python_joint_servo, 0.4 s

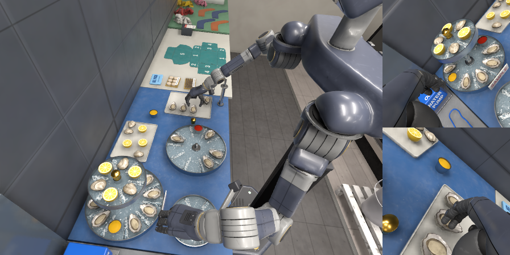R joints 87 72 -130 88 40 -17 40, 420 -404 78, 0 1 -100, 100 1 0, 56, tips 15 12 124, 24 82 125, 6 82 126, -10 40 66, -22 39 59. L joints 66 31 -22 109 48 -110 -36, 394 389 305, 0 0 -100, -94 34 0, 96, tips 15 12 123, 21 -106 124, 4 -106 125, -13 -107 122, -28 -104 102. Torso joints 726. Base. Camera 393 577 910, 2 -68 -73, -99 -10 6
right.servo_j([1.521, 1.263, -2.274, 1.535, 0.694, -0.295, 0.693])
right.gripper.move(0.056)
right.move_thumb(0.015, 0.012, 0.124)
right.move_index(0.024, 0.082, 0.125)
right.move_middle(0.006, 0.082, 0.126)
right.move_ring(-0.010, 0.040, 0.066)
right.move_little(-0.022, 0.039, 0.059)
left.servo_j([1.149, 0.537, -0.386, 1.910, 0.835, -1.919, -0.630])
left.gripper.move(0.096)
left.move_thumb(0.015, 0.012, 0.123)
left.move_index(0.021, -0.106, 0.124)
left.move_middle(0.004, -0.106, 0.125)
left.move_ring(-0.013, -0.107, 0.122)
left.move_little(-0.028, -0.104, 0.102)
torso.move(0.726)
base.move(0.000, 0.000, 0.000)

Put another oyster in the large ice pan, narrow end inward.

right.servo_j([1.516, 1.270, -2.270, 1.491, 0.752, -0.277, 0.665])
right.move_thumb(0.015, 0.011, 0.124)
right.move_middle(0.006, 0.083, 0.126)
right.move_little(-0.021, 0.040, 0.059)
left.servo_j([1.149, 0.539, -0.385, 1.910, 0.836, -1.921, -0.628])
torso.move(0.725)
